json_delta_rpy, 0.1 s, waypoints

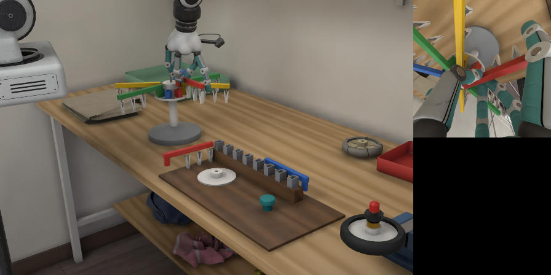R 519 173 987, -5 23 -97, -97 -24 0, 8, tips 0 -12 146, 89 -29 145, 6 10 145, -6 10 145, -89 -29 145. Base. Camera 73 -1281 1387, 31 88 -36, 94 -35 -5

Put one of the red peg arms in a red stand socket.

{"arm": {"position": {"x": 0.0, "y": -0.4, "z": 0.7}, "rotation": {"roll": 0.1, "pitch": 0.0, "yaw": 0.0}, "grip": 0.00, "thumb": {"thumb_x": 0.0, "thumb_y": 21.3, "thumb_z": -14.6}, "index": {"index_x": 0.7, "index_y": -0.1, "index_z": 0.0}, "middle": {"middle_x": -9.6, "middle_y": -16.2, "middle_z": -12.0}, "ring": {"ring_x": 8.8, "ring_y": -17.3, "ring_z": -12.0}, "little": {"little_x": -0.6, "little_y": -0.2, "little_z": -0.1}}, "base": {"forward": -0.2, "left": -0.5, "turn_left": 0.0}}
